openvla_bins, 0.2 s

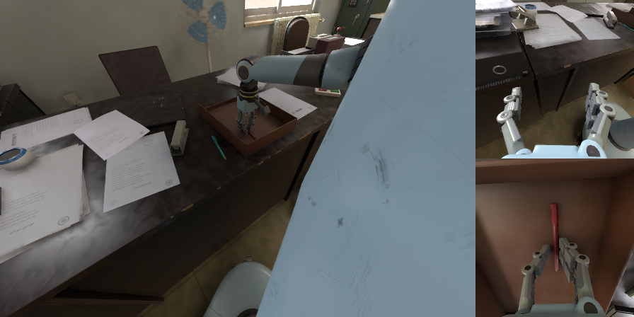R 37 -121 659, -1 67 74, -80 44 -40, 18. L -476 374 143, -13 -31 94, 98 -18 8, 104. Camera 420, 0 -67 -74

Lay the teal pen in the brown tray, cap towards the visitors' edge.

128 122 121 129 128 128 44 128 128 128 128 128 128 255
